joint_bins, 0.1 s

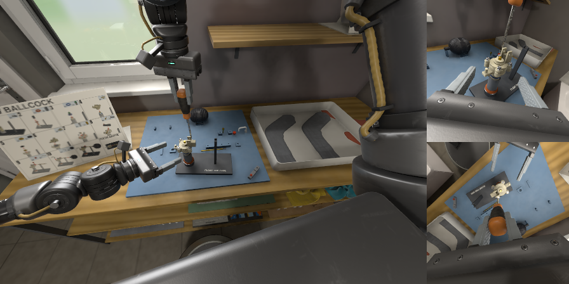R joints 138 0 -120 87 -64 50 -152, 505 -40 1161, -1 -1 -100, 53 85 -1, 28. L joints 63 49 -91 132 -1 -23 -113, 462 44 980, 44 -86 -25, -89 -45 1, 88. Torso joints 706. Base. Head -16 50. Camera 125 -22 1398, 62 -18 -76, -28 -96 0

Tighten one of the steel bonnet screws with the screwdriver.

128 128 128 128 128 128 128 1 128 124 128 126 128 127 128 203 128 128 128 128 128 128
